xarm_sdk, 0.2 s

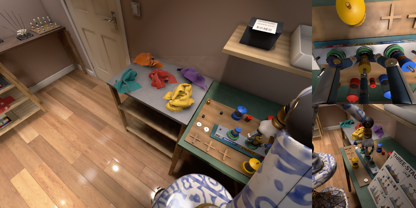R 468 -65 94, 0 0 -100, 56 83 0, 21, tips 0 -18 146, 17 10 146, -16 9 146. Base. Camera 4 192 682, 53 34 -78, 54 -84 0
arm.set_servo_cartesian([468.3, -64.6, 94.3, -180.0, 0.1, 145.8])
arm.set_gripper_position(125)
arm.move_thumb(0.0, -17.5, 145.5)
arm.move_index(16.7, 9.8, 145.8)
arm.move_middle(-16.1, 9.1, 145.8)
base.move(0.0, 0.0, 0.0)

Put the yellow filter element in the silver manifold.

arm.set_servo_cartesian([468.1, -64.7, 94.6, -180.0, 0.2, 145.8])
arm.set_gripper_position(43)
arm.move_thumb(0.0, -18.5, 145.5)
arm.move_index(15.7, 9.8, 145.8)
arm.move_middle(-15.1, 9.1, 145.8)
